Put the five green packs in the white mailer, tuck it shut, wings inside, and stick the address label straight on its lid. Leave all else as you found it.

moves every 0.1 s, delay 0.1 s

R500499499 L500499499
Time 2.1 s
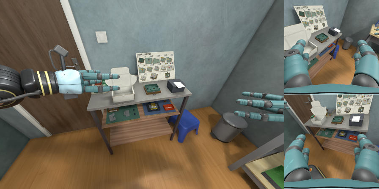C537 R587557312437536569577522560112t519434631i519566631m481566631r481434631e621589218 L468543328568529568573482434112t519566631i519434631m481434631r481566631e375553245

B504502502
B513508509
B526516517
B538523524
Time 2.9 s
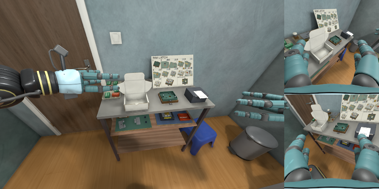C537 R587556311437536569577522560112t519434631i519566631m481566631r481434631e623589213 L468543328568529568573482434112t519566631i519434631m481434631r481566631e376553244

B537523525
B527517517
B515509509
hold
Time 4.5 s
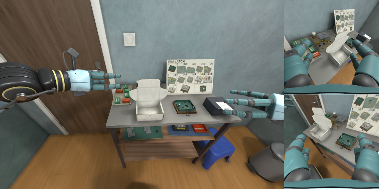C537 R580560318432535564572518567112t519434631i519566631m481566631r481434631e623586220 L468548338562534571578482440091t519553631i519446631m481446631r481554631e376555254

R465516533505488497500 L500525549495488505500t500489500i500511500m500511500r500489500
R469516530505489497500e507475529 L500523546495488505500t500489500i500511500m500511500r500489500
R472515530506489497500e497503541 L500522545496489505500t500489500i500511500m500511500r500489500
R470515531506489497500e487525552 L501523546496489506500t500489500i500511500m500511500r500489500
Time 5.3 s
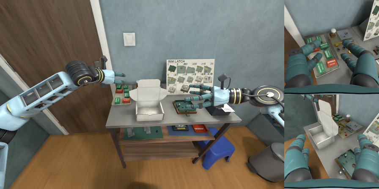C537 R556571341417534545548503587112t519434631i519566631m481566631r481434631e622583247 L468567374535551579593488466046t519531631i519468632m481468632r481532632e390566285

R484506513 L502528556495487507500t500490498i500514497m500514497r500486497e541503535
R492502505 L502528556495487507500t500499500i500502500m500502500r500498500e544500533
R498499500501500500500 L501528556494487507500t500502500
L501527554495487507500i500495501m500495501r500505501
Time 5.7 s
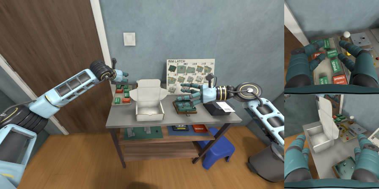C537 R551574346415534540543500590112t519434631i519566631m481566631r481434631e616586256 L468577395518559579598493482033t519524631i519476630m481476630r481524630e405567298

R500499499 L501523546496489506500
L501517536497491505500
L500510520
hold
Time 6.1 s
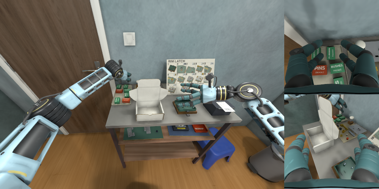C537 R551574346415534541543500590112t519434631i519566631m481566631r481434631e616586256 L468585410505565576600499495040t519528631i519472631m481472631r481528631e421566306

hold
L499499500501499500500
hold
hold
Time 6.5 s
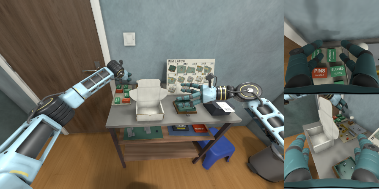C537 R551574346415534541543500590112t519434631i519566631m481566631r481434631e616586256 L468586412503564576600500496040t519528631i519472631m481472631r481528631e424566307

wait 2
R499499498 L499499498
L499499497
R499499498
hold
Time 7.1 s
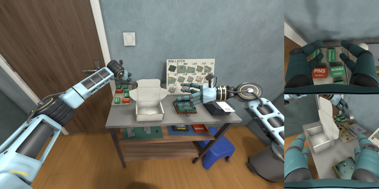C537 R550574346415534541543500590112t519434631i519566631m481566631r481434631e616586256 L468586412503564577600500497040t519528631i519472631m481472631r481528631e424566307

hold
L500511500500500501500
L500522501500500502500
L501530501500500503500
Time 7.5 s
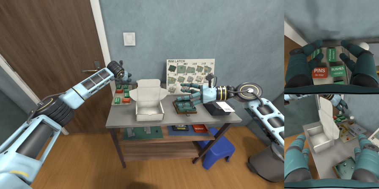C537 R550573346415534541543500590112t519434631i519566631m481566631r481434631e616586256 L468588412502564576600501497040t519528631i519472631m481472631r481528631e424566307

L501530501
L500527500
L499521499500500501500
L499513498
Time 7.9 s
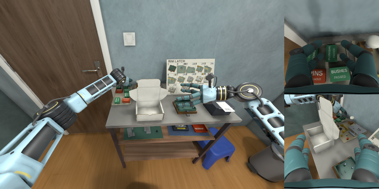C537 R550574346415534541543500590112t519434631i519566631m481566631r481434631e616586256 L469598412501564576600503497040t519528631i519472631m481472631r481528631e425570307

hold
hold
hold
Lt500496500i500505500m500505500r500495500
hold
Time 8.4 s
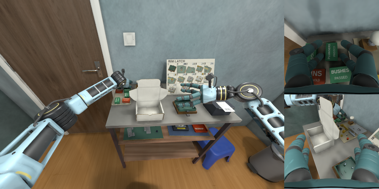C537 R550574346415534541543500590112t519434631i519566631m481566631r481434631e616586256 L468601412500565576600504497040t519528631i519472631m481472631r481528631e425571307

Lt500496500i500505500m500505500r500495500
Lt500496500i500505500m500505500r500495500
Lt500498500i500504499m500504499r500496499
Lt500496499i500508498m500508498r500492498
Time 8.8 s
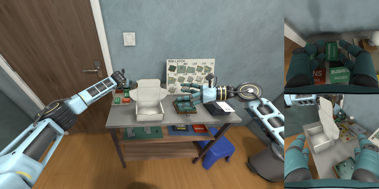C537 R550573346415534541543500590112t519434631i519566631m481566631r481434631e616586256 L468601412500565576600504497028t519522631i519478631m481477631r481523631e425571307

Lt500494498i500511496m500513496r500487496
Lt500494498i500510497r500487496
L500497499
L500488499i500502499r500489496
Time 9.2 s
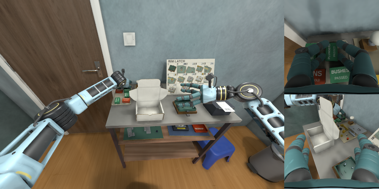C537 R550573346415534541543500590112t519434631i519566631m481566631r481434631e616586256 L468601412500565576600504497013t519517629i519488628m481479631r481521631e425571307

L499477497t500504502i500491503m500501500r500499500
L498471484498500499500
L497473468497500498500t500504502
L496479453496500497500m500503500r500497500
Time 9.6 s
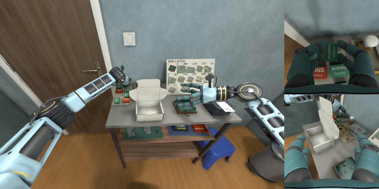C537 R550574346415534541543500590112t519434631i519566631m481566631r481434631e616586256 L468593409501565576600503496021t519519630i519482630m481478631r481523631e423569307

L495485443495500496500
L495489439494500496500r500496500
L495490437493500496500m500504499
L495490437493500496500
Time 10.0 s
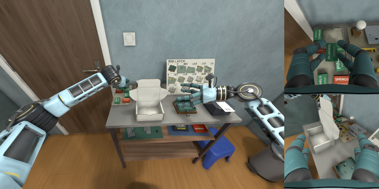C537 R550573346415534541543500590112t519434631i519566631m481566631r481434631e616586256 L467588390504569572600498497024t519520631i519480631m481478632r481522632e411568301

L495490437493500496500r500496499
L495491437493500496500m500505499r500495499
L496491437493500496500
L501491438493499496500r500494498
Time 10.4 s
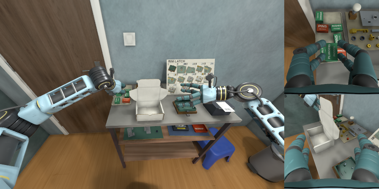C537 R550573346415534541543500590112t519434631i519566631m481566631r481434631e616586256 L465585368507574567600493497024t519520631i519480631m481478632r481522632e400567294

L509491440494499496500m500505499
L525492449496499495500
L540495461497499494500m500506498r500494498
L553497477499499493500m500507498
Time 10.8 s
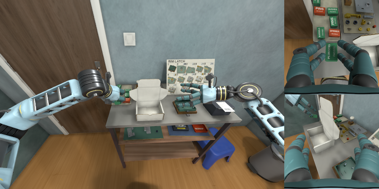C537 R550573346415534541543500590112t519434631i519566631m481566631r481434631e617586256 L470582348511576564599488498024t519520631i519480631m481478632r481522631e395566291

L560500490501499494500
L562501498502499494500
R500499499 L563501501503499494500m500507498r500493498
L562501502503498494500
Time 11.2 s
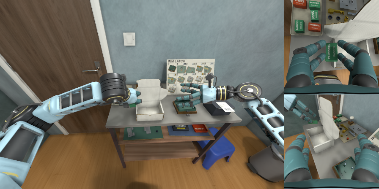C537 R550574346415534541543500590112t519434631i519566631m481566631r481434631e616586256 L491582345515575564598480500024t519520631i519480631m481478631r481522631e409568301

L560501503503499494500m500508498
L551500503503499495500
L539500502503500496500
L523500501
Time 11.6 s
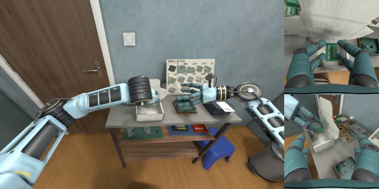C537 R550573346415534541543500590112t519434631i519566631m481566631r481434631e616586256 L511582346518572567597475501024t519520631i519480631m481478631r481522631e427568308

L510500500501500498500m500509497r500492497
hold
hold
hold
Lr500491498
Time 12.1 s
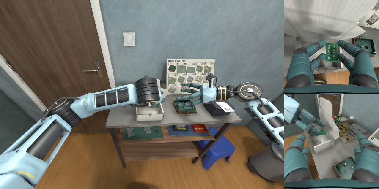C537 R550573346415534541543500590112t519434631i519566631m481566631r481434631e616586256 L516582346519571568596473501024t519520631i519480631m481479631r481522631e433568309

hold
Lm500509498r500490498
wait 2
L498510504500498500500
L497521508500496500500m500510497r500490497
L496530512501495499500
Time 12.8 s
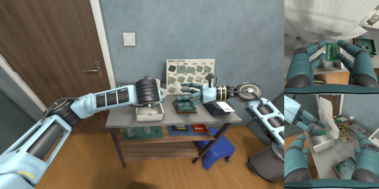C537 R550573346415534541543500590112t519434631i519566631m481566631r481434631e616586256 L515584347519571568596473502024t519520631i519480631m481478631r481521631e433568309

L497532511501495499500
L497528508m500511497r500489497
L498523504
L499518501500499500500
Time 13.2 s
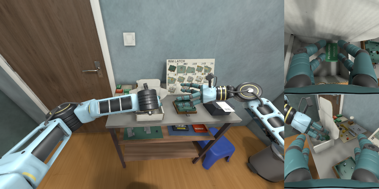C537 R550573346415534541543500590112t519434631i519566631m481566631r481434631e616586256 L515595351515570569596472507024t519520631i519480631m481478631r481521631e432573308

L499515499
L499509499
L499505499
Lm500512496
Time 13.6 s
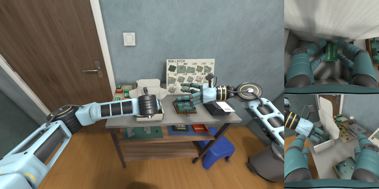C537 R550573346415534541543500590112t519434631i519566631m481566631r481434631e616586256 L514600351515571569596472508024t519520631i519480631m481479631r481521631e431575308

Lr500488496
hold
Lt500506500i500493500m500505497r500494497
Lt500509500i500490500m500501498r500498498
Lm500500498r500500498
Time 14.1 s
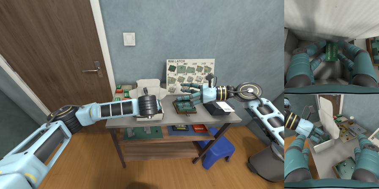C537 R550573346415534541543500590112t519434631i519566631m481566631r481434631e616586256 L515600351515571569596472508026t519521631i519479631m481479631r481522631e431575308

L499499499i500495500m500499499r500501499
Lm500498499r500502499
Lm500497500r500503500
L499498499m500496501r500504501
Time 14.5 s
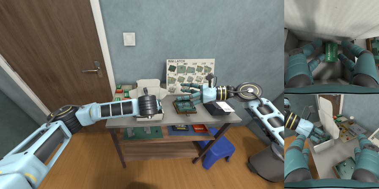C537 R550573346415534541543500590112t519434631i519566631m481566631r481434631e616586256 L514600351515571569596472508042t519529631i519471631m481476630r481523630e431575308

L499489498m500495501r500505501
L499477497m500496501r500504501
L499463492m500497501
L495455487
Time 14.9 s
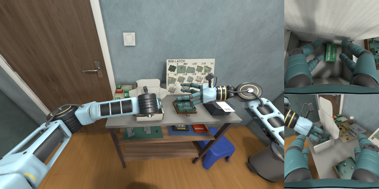C537 R550573346415534541543500590112t519434631i519566631m481566631r481434631e616586256 L514597351515571569596472508043t519529631i519471631m481472630r481528630e432574308

L478461486499500501500
L458473489498500502500
L442486494497500503500
L435494496497500504500
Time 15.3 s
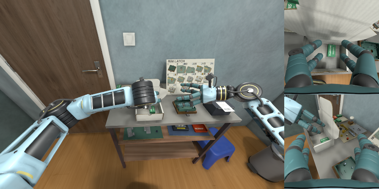C537 R550573346415534541543500590112t519434631i519566631m481566631r481434631e616586256 L508584347515571569596473508043t519529631i519471631m481470631r481529631e427568308

L434498497497499504500
L433498497497499505500
L433499498497499505500
L433499499497499505500
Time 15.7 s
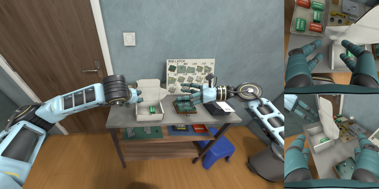C537 R550573346415534541543500590112t519434631i519566631m481566631r481434631e616586256 L486582345511574566597477509043t519529631i519471631m481470631r481529631e408568300

L435501505497499505500
L442503514496499506500
L463507531495499507500
L488510546495499508500
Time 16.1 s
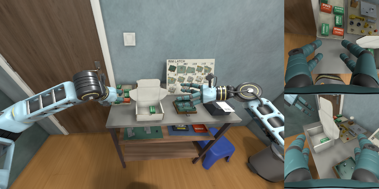C537 R551573346415534541543500590112t519434631i519566631m481566631r481434631e617586256 L463582347507577564598483510043t519529631i519471631m481470631r481529631e392566287

L511513555496500508500
L525514556496500507500
L532513554497500506500
L534512551498499505500
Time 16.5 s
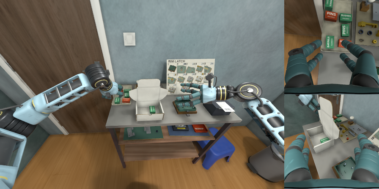C537 R550574346415534541543500590112t519434631i519566631m481566631r481434631e616586256 L462587365499581558599493511043t519529631i519471631m481470631r481529631e401567295

L530510544499499505500
L523507534
L514504519500500502500
hold
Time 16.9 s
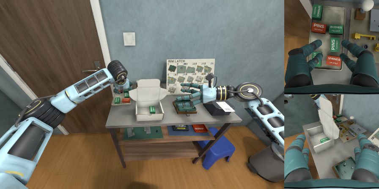C537 R550573346415534541543500590112t519434631i519566631m481566631r481434631e616586256 L472591381494584555599499512043t519529631i519471631m481470631r481529631e418566305

L502500501
hold
L500500500501500500500
hold
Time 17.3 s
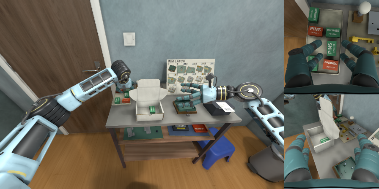C537 R550573346415534541543500590112t519434631i519566631m481566631r481434631e616586256 L474591384494583555599500512043t519529631i519471631m481470631r481529631e420566306

L500501500i500501500m500501500r500499500
L499507501t500496499i500506499m500506499r500494499
L498514504t500499500i500500501m500501500r500500501
L498518504501501500500t500496499i500505499m500505499r500495499
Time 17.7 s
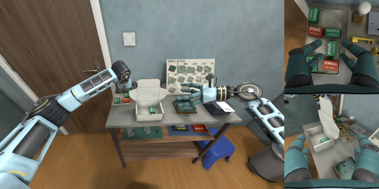C537 R550573346415534541543500590112t519434631i519566631m481566631r481434631e616586256 L474592384493583555599500512041t519529631i519472631m481471631r481528631e420566306

L499519503t500501501i500498501m500499501r500502501
L499517501i500499500m500499500
L500515500
hold
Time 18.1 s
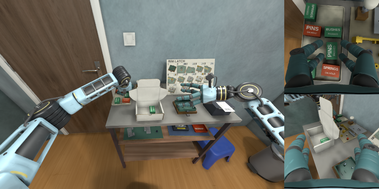C537 R550573346415534541543500590112t519434631i519566631m481566631r481434631e616586256 L474599385494583556599500511039t519528631i519473631m481473631r481527631e420569306

L500504499r500501500
hold
hold
Lr500502500
hold
L500500499r500503500
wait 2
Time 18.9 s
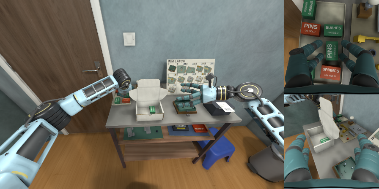C537 R550573346415534541543500590112t519434631i519566631m481566631r481434631e616586256 L474601385494583556599500511040t519528631i519472631m481472631r481527631e420570306

Lt500494499i500505500m500504500r500496500
hold
Lt500495500i500505500m500504500
Lt500496500i500504500m500504500r500496500
Lt500499500m500502500r500498500
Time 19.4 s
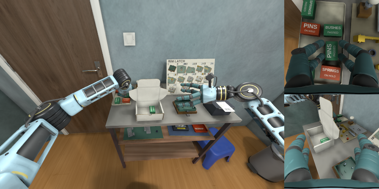C537 R550573346415534541543500590112t519434631i519566631m481566631r481434631e616586256 L474601385494583556599500511030t519523631i519477631m481476631r481523631e420570305

Lt500496498i500507498m500507498r500493498
Lt500493498i500511497m500512497r500488497
Lt500493498i500512496m500513496r500487496
L500493499
L500481499t500505502i500493503m500501501r500499501
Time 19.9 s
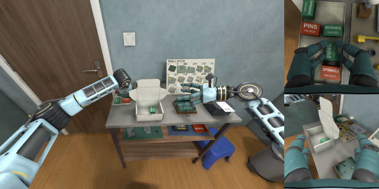C537 R550573346415534541543500590112t519434631i519566631m481566631r481434631e616586256 L474601385494583556599500511013t519516629i519487629m481478630r481521631e420570305

L495471491499500502500
L486469476498501504500m500502501
L477473460498502507500i500495501m500503500
L470478450497502508500i500498500m500504499
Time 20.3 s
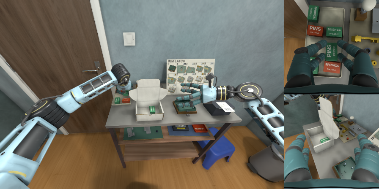C537 R550573346415534541543500590112t519434631i519566631m481566631r481434631e616586256 L472593382493583555599502511023t519520631i519481631m481477632r481522632e418567305

L469481444496502510500m500504499r500497499
L470483442495503511500m500504499r500496499
L483485442495503512500m500504499e481488489
L503487445494504513500m500505499e498479500
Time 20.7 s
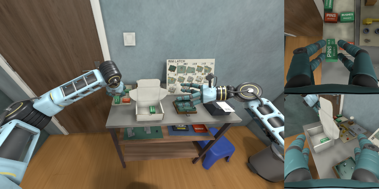C537 R550573346415534541543500590112t519434631i519566631m481566631r481434631e616586256 L462586364485583553599513507025t519521631i519480631m481478632r481523632e407564300

Re500499500 L528491454494503514500r500495499e521469513
L548496469494503513500r500495498e541462522
L561500482495502511500r500494498e557459524
L566501491495502509500m500505498e566460520
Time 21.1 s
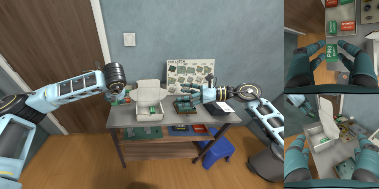C537 R550574346415534541543500590112t519434631i519566631m481566631r481434631e617586256 L469583348475583549596528501025t519521631i519480631m481478632r481522632e411555302

L567501493496502508500m500506498e570460512
L567502494497503507500r500494498e573463504
L561502495498503506500e569467497
L550501496498502505500m500506498r500493498e559474492
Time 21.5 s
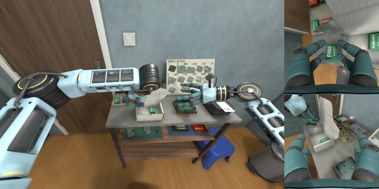C537 R550574346415534541543500590112t519434631i519566631m481566631r481434631e616586256 L492584345466582546592539497025t519521631i519480631m481478631r481522631e435540308

L534501497499502503500e541482491
L517500498m500507498e521490494
hold
Lr500492498
